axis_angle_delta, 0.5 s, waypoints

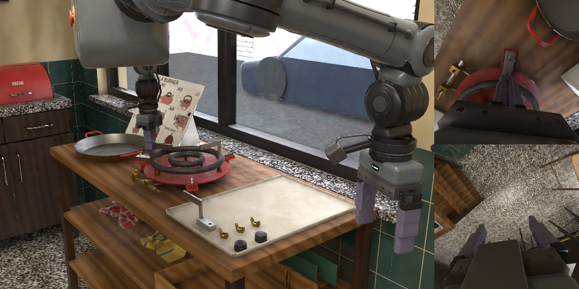R 336 -519 1117, 0 0 -100, 0 -100 0, 94. L 150 564 952, 1 0 -100, 63 78 1, 6. Base. Camera -124 -1126 1484, 28 91 -30, 95 -30 -1

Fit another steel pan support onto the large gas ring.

right position: 0.0 0.0 0.0
left position: 0.0 0.0 -0.5; rotation: -0.54 0.83 -0.14 0.2; gripper: 3.0
base: 0.0 0.0 0.0
